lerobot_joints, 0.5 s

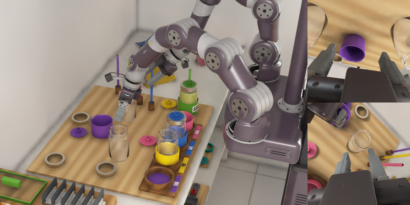R joints 3 6 49 107 -28 -26 -27, 493 -165 215, 66 17 -73, 65 -62 44, 40. L joints -28 47 25 68 -23 28 -124, 555 -24 135, 31 4 -95, -16 99 0, 94. Torso joints 741. Base. Camera -24 1515 1211, 24 -81 -53, -96 -29 2
{"right_j1.pos": 3.0, "right_j2.pos": 5.7, "right_j3.pos": 49.4, "right_j4.pos": 106.5, "right_j5.pos": -28.2, "right_j6.pos": -26.2, "right_j7.pos": -27.2, "right_grip.pos": 42, "left_j1.pos": -27.7, "left_j2.pos": 46.6, "left_j3.pos": 24.9, "left_j4.pos": 67.9, "left_j5.pos": -23.2, "left_j6.pos": 27.6, "left_j7.pos": -123.8, "left_grip.pos": 100, "t1.pos": 741.5, "forward.pos": 0.0, "left.pos": 0.0, "turn_left.pos": 0.0}

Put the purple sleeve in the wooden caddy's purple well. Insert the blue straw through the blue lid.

{"right_j1.pos": 1.1, "right_j2.pos": 0.7, "right_j3.pos": 51.0, "right_j4.pos": 98.8, "right_j5.pos": -4.2, "right_j6.pos": -0.3, "right_j7.pos": -80.4, "right_grip.pos": 42, "left_j1.pos": -26.3, "left_j2.pos": 59.3, "left_j3.pos": 20.1, "left_j4.pos": 54.3, "left_j5.pos": -28.0, "left_j6.pos": 30.3, "left_j7.pos": -119.9, "left_grip.pos": 100, "t1.pos": 741.5, "forward.pos": -0.1, "left.pos": -0.1, "turn_left.pos": 0.0}
